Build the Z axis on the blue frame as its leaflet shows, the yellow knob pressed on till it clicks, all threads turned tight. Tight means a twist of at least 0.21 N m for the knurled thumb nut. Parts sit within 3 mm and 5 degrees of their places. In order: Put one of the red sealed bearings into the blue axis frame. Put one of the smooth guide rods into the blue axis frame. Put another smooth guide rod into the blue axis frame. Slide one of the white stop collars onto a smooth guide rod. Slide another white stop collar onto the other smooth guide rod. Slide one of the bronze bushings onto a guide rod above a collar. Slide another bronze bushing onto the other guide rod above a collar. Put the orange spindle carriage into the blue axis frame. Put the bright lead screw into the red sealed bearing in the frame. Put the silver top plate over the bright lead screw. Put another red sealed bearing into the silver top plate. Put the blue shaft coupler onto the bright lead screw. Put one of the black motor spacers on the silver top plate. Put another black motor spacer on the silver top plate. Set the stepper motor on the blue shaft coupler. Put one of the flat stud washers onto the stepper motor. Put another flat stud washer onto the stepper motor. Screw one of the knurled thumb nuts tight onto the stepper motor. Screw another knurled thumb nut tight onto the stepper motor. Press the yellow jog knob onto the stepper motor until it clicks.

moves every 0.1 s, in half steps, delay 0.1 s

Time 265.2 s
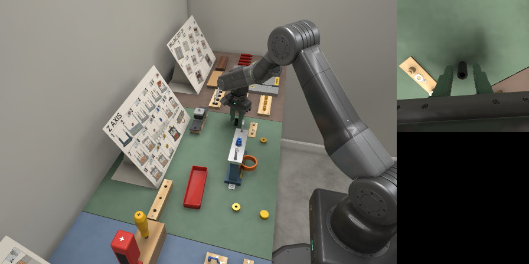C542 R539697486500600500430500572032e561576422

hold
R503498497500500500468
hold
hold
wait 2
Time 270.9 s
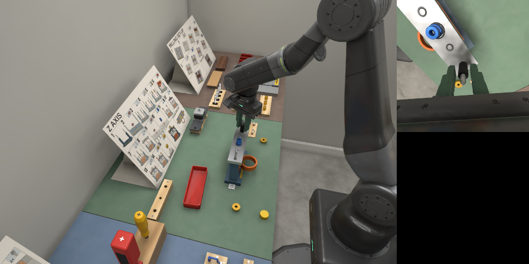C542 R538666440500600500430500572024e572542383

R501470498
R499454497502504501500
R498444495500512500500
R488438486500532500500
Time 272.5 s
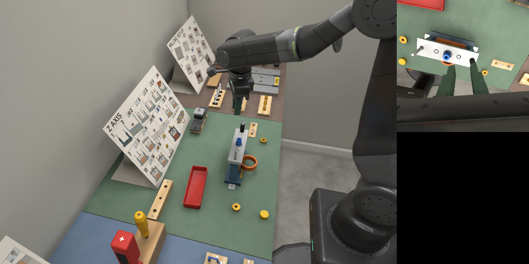C542 R530640434500600501493499600024e580535371

B499455500
B498446500
B498440500
B499437500
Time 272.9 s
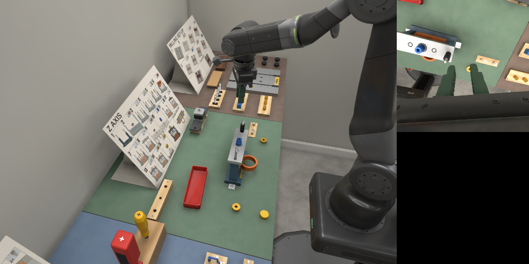C542 R536641453500600500493500600024e585535388

B499436500
B499439500
B499445500
B499453500
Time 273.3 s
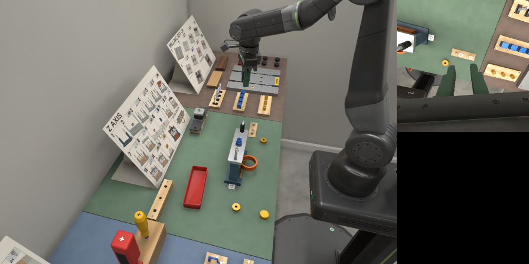C542 R543641479500600500493500600024e593535414

B499464500
B499477500
hold
hold
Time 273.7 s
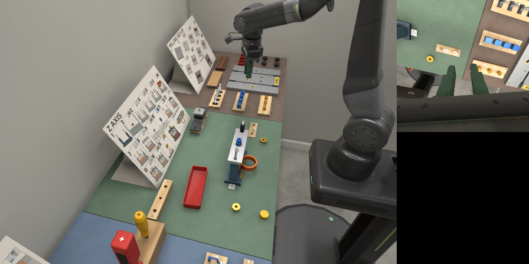C542 R547641492500600500493500600024e598535429

hold
hold
hold
hold
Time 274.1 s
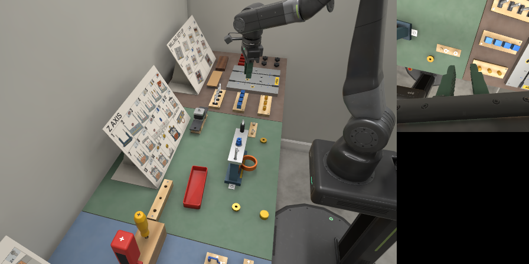C542 R547641491500600500493500600024e598535429

hold
R480492502502512496508
R453490509500528494500
R424504516498546488500
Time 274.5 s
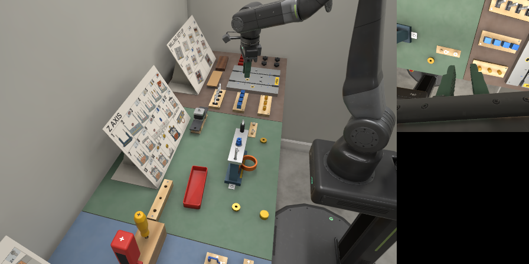C542 R544639492502600501499499600024e597536429

R403518520496562483500
R394530521493574480500
R394536521491582481500
R400538521488586482500
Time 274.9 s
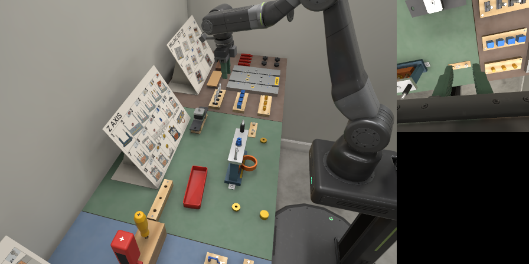C542 R524644496514599493545500589032e579546439

R404538523485586483500
R408538522482586486500
R410540523480586490500
R413542522478586495500
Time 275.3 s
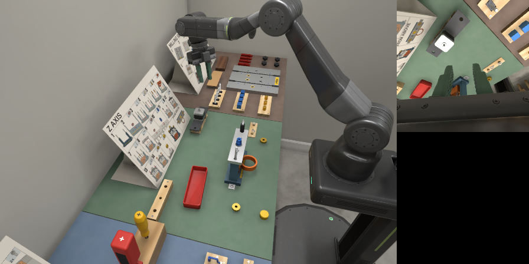C542 R503652502515595472589499545032e559568452

R414544525479586498500
R414546525478586502500
R413550527476586505500
R413554527479586509500
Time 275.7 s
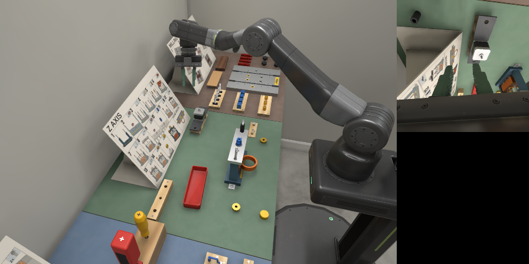C542 R484663507494589454599499485032e550589465

R415560527480584511500
R418566524483580515500
R427568524488570514500
R452562517491554511500
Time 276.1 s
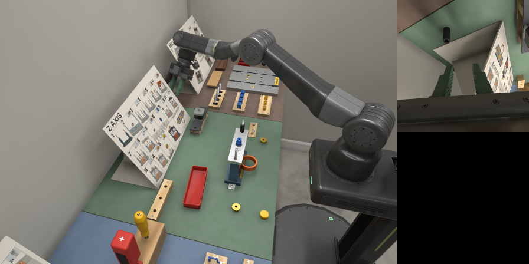C542 R466677513461580456574499433032e549601471

R474552511496538509500
R491528505500520506500
R499506502
hold
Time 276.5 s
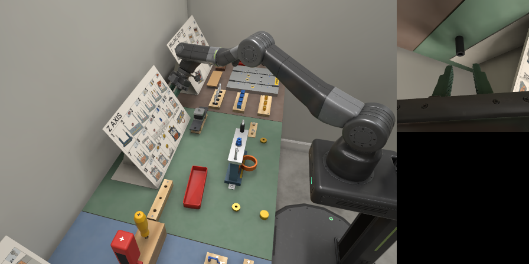C542 R461686515448577463557499418032e549603471

hold
R501512498
R502528501
R502542501
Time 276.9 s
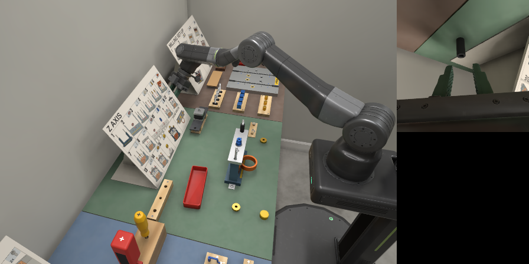C542 R461688515447577463557500418032e549603472

R502544501
R503538499
R503522499
R501508498
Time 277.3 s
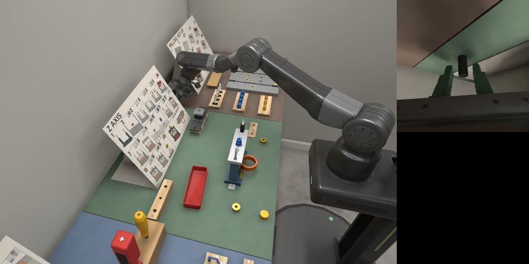C542 R461696516447577463557500418032e548609473

R502502496
hold
hold
hold
hold
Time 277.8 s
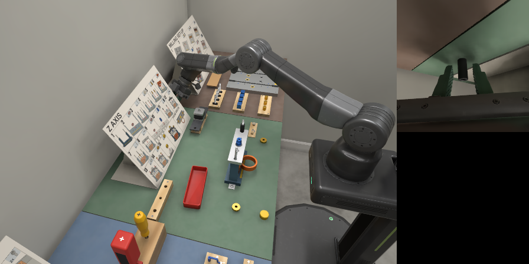C542 R461697515447577464557500418032e548610473

hold
hold
hold
R501496498500500500468
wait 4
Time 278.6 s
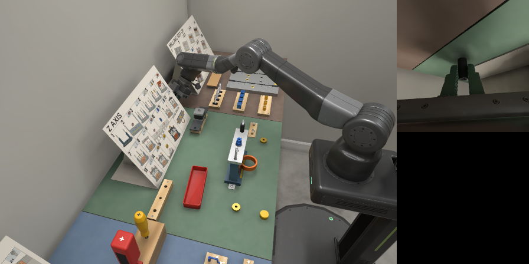C542 R461697515447577463557500418015e548610473

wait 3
R503468497
R503434497
R503404499
R501396498500500500500
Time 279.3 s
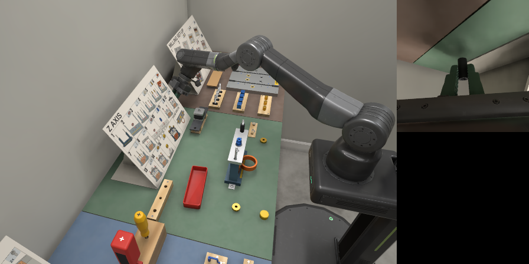C542 R461691515447577464557500418015e549605472

R501388498
R502388496
R502386496
R502390496
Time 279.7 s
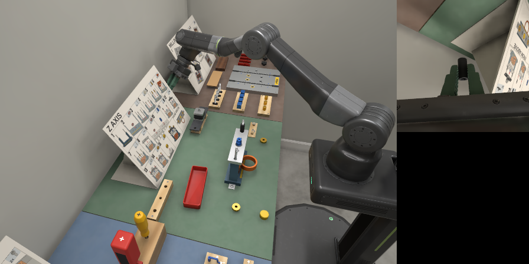C542 R461668515447577464557500417015e552594470

R502402494
R507418488
R522442464
R540462436
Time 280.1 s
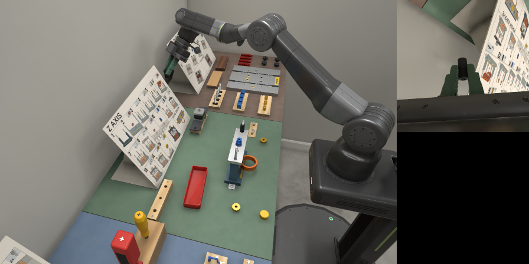C542 R462648515447577464557500418015e555585467

R553474416
R556480406
R558486403
R558490403
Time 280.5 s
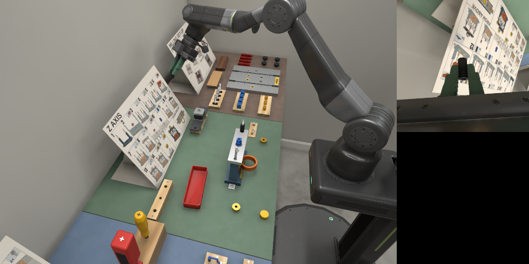C542 R471642499447576464556500417015e564565456

R560492404
R559492405
R559494405
R558496403
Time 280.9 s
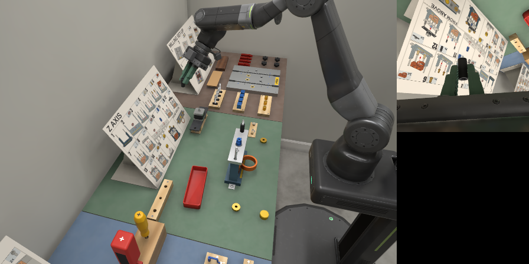C542 R483640479447577464556500417015e574550443

R558496403
R559498405
R559500405
R559500405
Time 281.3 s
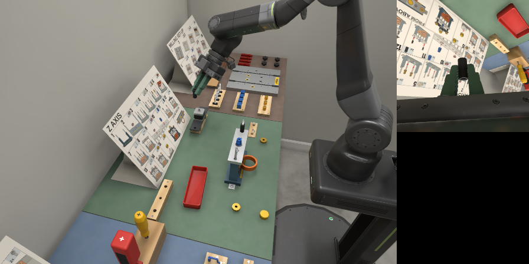C542 R495640458447577464556500417015e585540430

R559500405
R559502405
R559504405
R559506405
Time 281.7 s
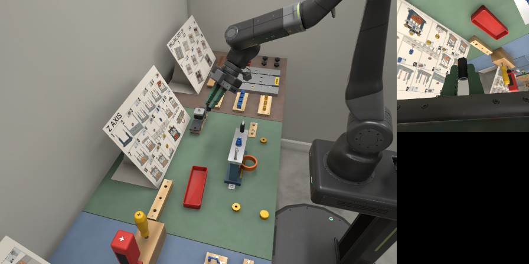C542 R508640438447577464556500417015e597534419

R559508405
R558510407
R556514408
R553520416
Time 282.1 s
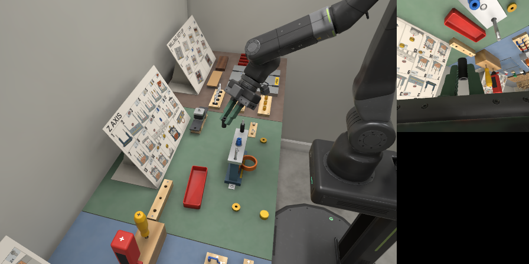C542 R520642418447577464556500417015e610530410

R538528440
R523530466
R507520488
R502508496
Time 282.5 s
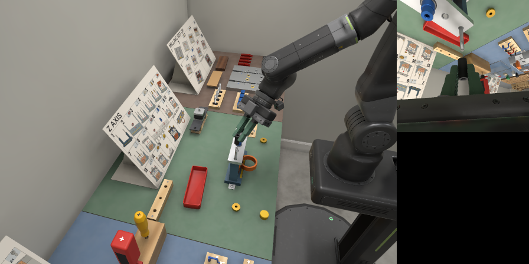C542 R528648405447577464556500417015e615529407

hold
hold
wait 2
R499500502
hold
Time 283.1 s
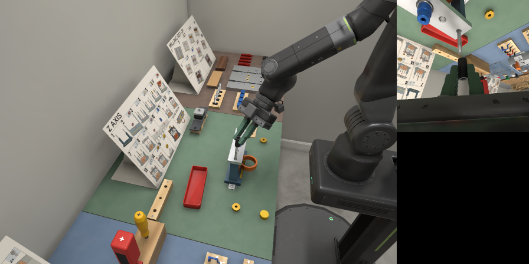C542 R528649404447577464557500418015e614529407

hold
hold
R502504501
R502508501
R501512503
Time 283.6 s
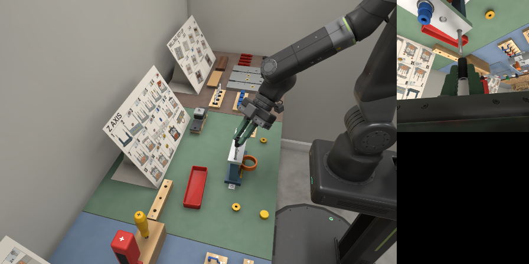C542 R528649405447577464557500418015e613529407

R499514502
R500514500
R500510500
R501506498
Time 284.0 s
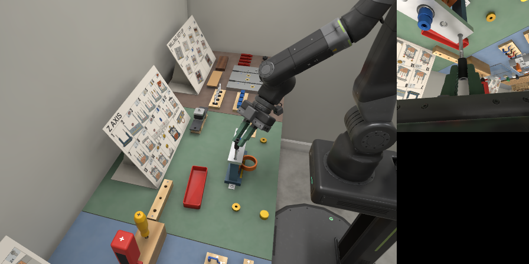C542 R528652405447577464557500418015e610530408

hold
R503500499
hold
R503504499
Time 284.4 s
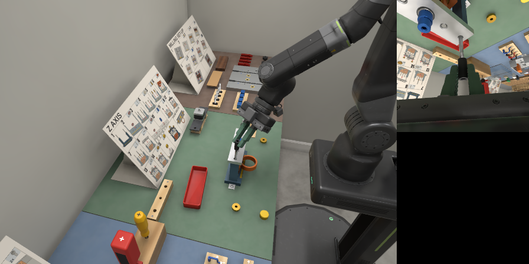C542 R528653405447577464557500418015e609530408

R501520498
R501540498
R501558498
R501562498
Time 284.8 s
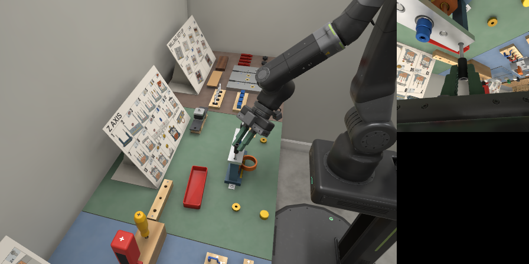C542 R528658405447577464556500417015e605531410

R503540499
hold
hold
R501502498500500500500
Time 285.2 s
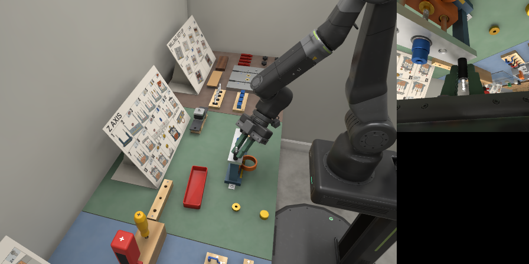C542 R528665405447577464557500417015e595534413

hold
hold
R501502498500500500510
hold
hold
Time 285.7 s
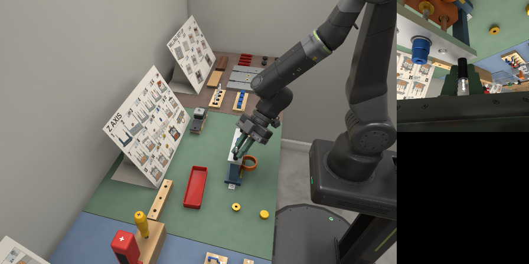C542 R528665405447576464556500417015e595534413

hold
R500500500
hold
hold
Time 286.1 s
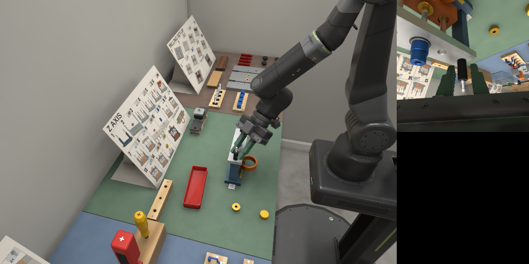C542 R528666405447576464556500417025e594534413

hold
R517476511500498500535
R528454527501492498500
R522448550504478495500
R501456574508462490500
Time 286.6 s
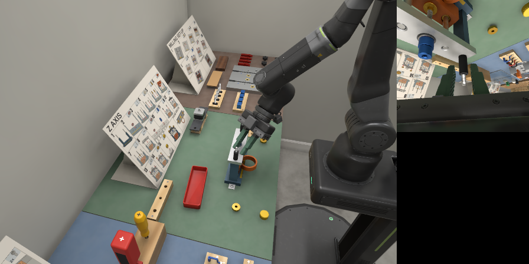C542 R531661408448577462559500419025e601532412

R479468597514446488500
R465480611518434488500
R456490612521426487500
R451496607524422488500
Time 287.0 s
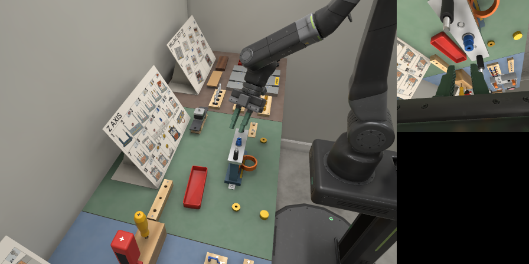C542 R528653426469583454584501445030e597534418

R447502601526418494500
R447506597528416496500
R448510593528414501500
R451514590526414504500
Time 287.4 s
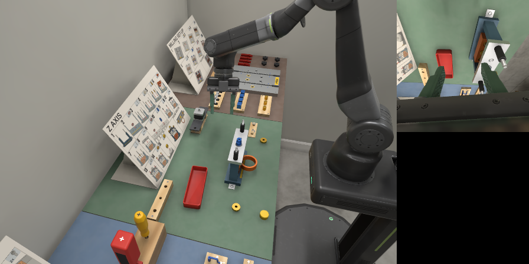C542 R517653448500592461600501501060e578543427

R454518589524414510500
R454524589522416514500
R456530590522418516500
R457536588519422517500
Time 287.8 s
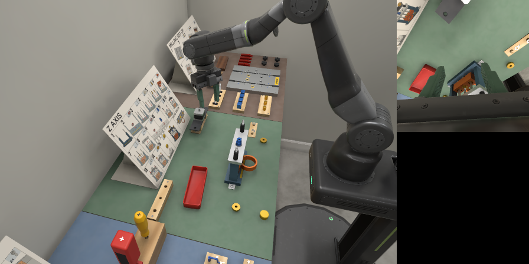C542 R507657468512598482581501559060e566552432

R460544585516428520500
R466552577512438518500
R477556555507452514500
R487550531504468510500
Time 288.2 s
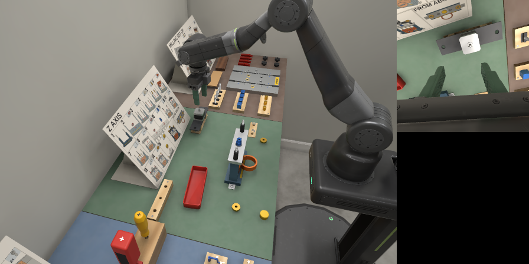C542 R499666486504600498540500591060e559559438

R495530511504484506500
R499510502501494503500
hold
hold
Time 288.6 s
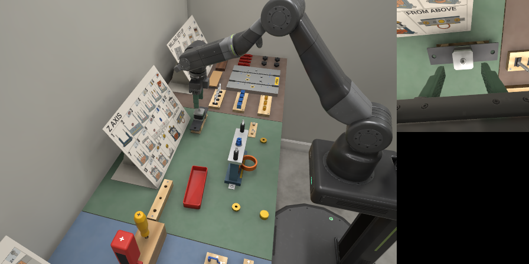C542 R497673490500600500526500597060e557563441

hold
hold
R502498496
hold
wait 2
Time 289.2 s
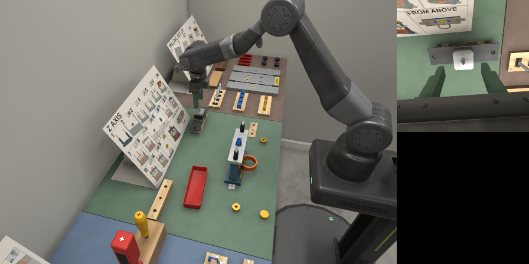C542 R497673490500600500526500597060e557563441

R503514497
R505530498502502501500
R504542500
R504548500500502500500
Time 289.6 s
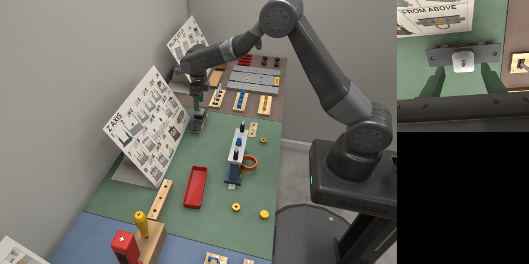C542 R497677490500600500527500596060e556564441

R503552499
R501548498
R501534498
R501520498
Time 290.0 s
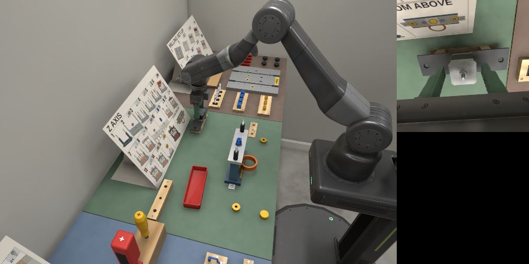C542 R497688490500600500527500596060e552569443

R503510499
hold
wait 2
R501498498500500500460
R501498498500500500460
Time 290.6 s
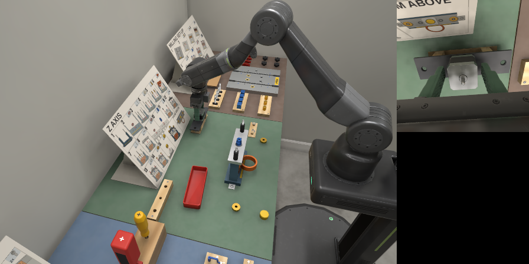C542 R497690490500600500527500596060e551570444

R501498498500500500460
R503498499500500500460
R503498499500500500490
R503498499500500500490
R501498498500500500490
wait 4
R503470499
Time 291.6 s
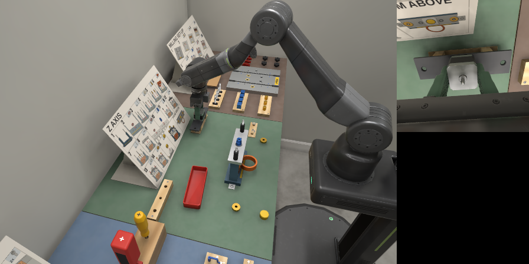C542 R497690490500600500527500596042e551570444

R505442493
R514418476
R526410452
R537414433
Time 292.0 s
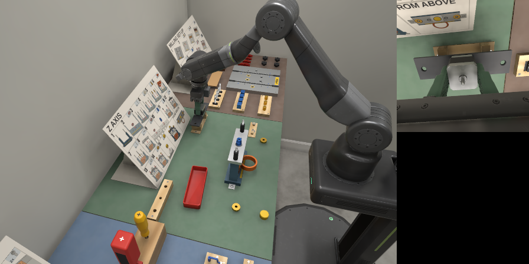C542 R499680488500600500527500596042e555564441

R542424420
R544434414
R548438412
R549444408
